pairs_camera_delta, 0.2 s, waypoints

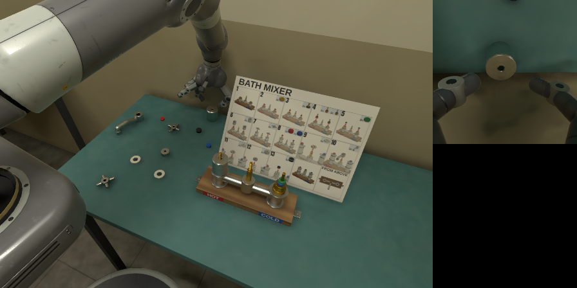R -20 -172 990, -2 58 81, -91 -34 22, 61, tips 0 -43 168, 30 125 157, 0 41 170, -30 125 157. Camera 661, 1 -71 -70

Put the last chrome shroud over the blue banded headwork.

position x=+0 y=+3 z=+3 rotation rx=+0.2 ry=+0.2 rz=+0.1 grip=-1 thumb thumb_x=+0 thumb_y=+0 thumb_z=+0 index index_x=+0 index_y=+0 index_z=+0 middle middle_x=+0 middle_y=+0 middle_z=+0 ring ring_x=+0 ring_y=+0 ring_z=+0
